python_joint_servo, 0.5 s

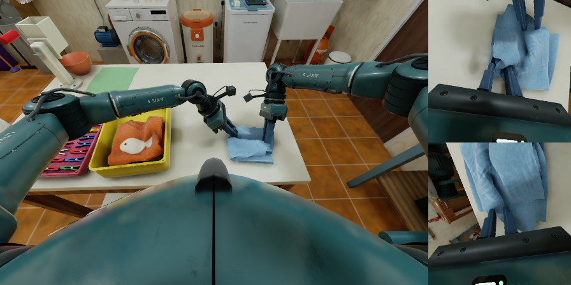R joints 86 27 -113 66 -56 94 -56, 433 -184 906, -62 9 -78, 78 2 -62, 16. L joints 71 19 -90 81 -83 50 -35, 475 -68 900, -4 -61 -79, -100 -2 7, 22. Torso joints 440. Base. Head 0 55. Camera 101 0 1357, 57 0 -82, 0 -100 0
right.servo_j([1.506, 0.478, -1.979, 1.153, -0.970, 1.648, -0.982])
right.gripper.move(0.016)
left.servo_j([1.236, 0.339, -1.568, 1.415, -1.446, 0.876, -0.610])
left.gripper.move(0.022)
torso.move(0.440)
base.move(0.000, 0.000, 0.000)
head.move(-0.002, 0.960)

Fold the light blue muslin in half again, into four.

right.servo_j([1.526, 0.511, -1.970, 1.189, -0.979, 1.623, -0.976])
right.gripper.move(0.029)
left.servo_j([1.244, 0.336, -1.571, 1.416, -1.449, 0.882, -0.600])
left.gripper.move(0.031)
base.move(0.000, 0.000, -0.001)
head.move(-0.003, 0.959)
